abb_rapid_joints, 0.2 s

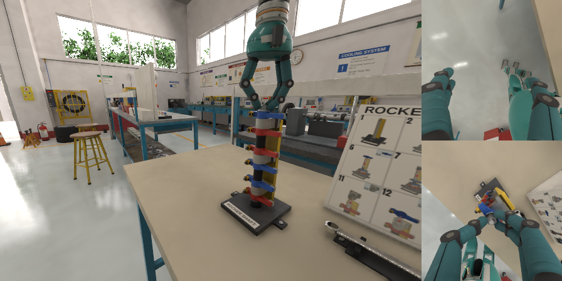R joints 113 36 -88 59 111 -91 128, 570 -79 272, 0 0 -100, 12 -99 0, 11, tips 0 -16 145, 12 12 146, -12 12 147. L joints 91 115 -54 126 -58 102 -42, 271 381 343, 0 1 -100, 16 -99 -1, 126, tips 0 75 145, 12 -74 147, -12 -74 147. Torso joints 479. Base. Head 5 15. Camera 201 8 282, 96 8 -26, 9 -100 0
T_ROB_R: MoveAbsJ [113.4,36.0,-88.3,58.6,110.5,-90.5,128.4], vmax, fine, tool0;
T_ROB_R: g_MoveTo 10.8;
T_ROB_R: Set_thumb [0.0,-15.9,145.4];
T_ROB_R: Set_index [11.5,11.7,146.4];
T_ROB_R: Set_middle [-11.5,12.2,146.6];
T_ROB_L: MoveAbsJ [90.8,115.0,-54.1,126.0,-58.1,101.7,-42.0], vmax, fine, tool0;
T_ROB_L: g_MoveTo 126.1;
T_ROB_L: Set_thumb [0.0,75.1,145.4];
T_ROB_L: Set_index [11.5,-74.0,146.6];
T_ROB_L: Set_middle [-11.5,-74.0,146.6];
Set_torso [478.6];
Set_base [0.0,0.0,0.0];
Set_head [4.9,14.9];

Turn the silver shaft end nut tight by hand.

T_ROB_R: MoveAbsJ [114.7,36.0,-91.1,58.6,112.7,-89.4,153.2], vmax, fine, tool0;
T_ROB_R: g_MoveTo 0.0;
T_ROB_R: Set_thumb [0.0,-7.9,143.0];
T_ROB_R: Set_index [11.5,6.7,144.5];
T_ROB_R: Set_middle [-11.5,6.2,144.5];
T_ROB_L: MoveAbsJ [90.9,114.9,-54.0,126.1,-58.1,101.8,-41.9], vmax, fine, tool0;
